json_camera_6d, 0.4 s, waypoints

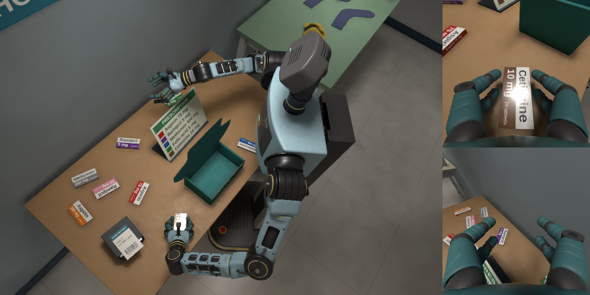R -277 -235 1239, -93 27 23, -17 -90 40, 65, tips 19 -40 131, 19 41 131, -19 41 131, -19 -41 131. L -175 317 1267, -7 -40 91, 99 5 10, 47, tips 19 32 131, 19 -32 132, -19 -38 131, -19 38 131. Base. Camera 2105, 11 -47 -88
{"right": {"position": [-0.277, -0.235, 1.239], "rotation": [-0.316, -0.333, -0.889, -0.166, -0.903, 0.397], "gripper": 0.065, "thumb": [0.019, -0.040, 0.131], "index": [0.019, 0.041, 0.131], "middle": [-0.019, 0.041, 0.131], "ring": [-0.019, -0.041, 0.131]}, "left": {"position": [-0.175, 0.317, 1.267], "rotation": [0.088, -0.913, -0.397, 0.994, 0.054, 0.097], "gripper": 0.047, "thumb": [0.019, 0.032, 0.131], "index": [0.019, -0.032, 0.132], "middle": [-0.019, -0.038, 0.131], "ring": [-0.019, 0.038, 0.131]}, "base": [0.000, 0.000, 0.000]}

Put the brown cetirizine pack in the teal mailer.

{"right": {"position": [-0.267, -0.260, 1.254], "rotation": [-0.316, -0.332, -0.889, -0.166, -0.903, 0.396], "gripper": 0.064, "thumb": [0.019, -0.040, 0.131], "index": [0.019, 0.041, 0.131], "middle": [-0.019, 0.041, 0.131], "ring": [-0.019, -0.041, 0.131]}, "left": {"position": [-0.172, 0.308, 1.250], "rotation": [0.099, -0.911, -0.400, 0.993, 0.062, 0.104], "gripper": 0.045, "thumb": [0.019, 0.031, 0.131], "index": [0.019, -0.031, 0.131], "middle": [-0.019, -0.031, 0.131], "ring": [-0.019, 0.031, 0.131]}, "base": [-0.001, 0.000, 0.000]}
